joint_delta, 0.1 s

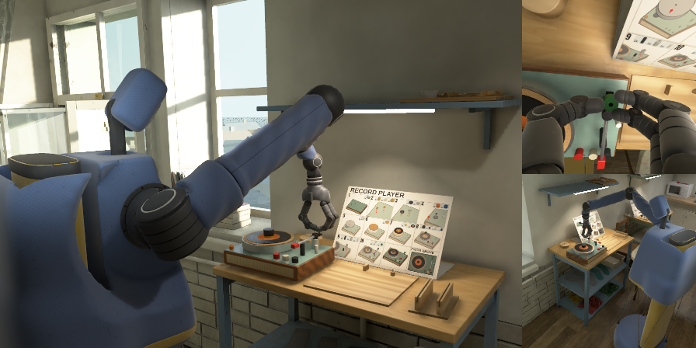R joints 118 1 -123 78 -70 32 -123, 852 82 127, 1 -9 -100, 29 -95 9, 11, tips 0 -18 158, 15 17 160, -15 14 159. Torso joints 604. Base. Camera -401 -1168 623, 61 78 -15, 78 -62 -3

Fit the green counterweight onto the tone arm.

R497500500501502496502489t500505498i500493496m500497499 B500500500
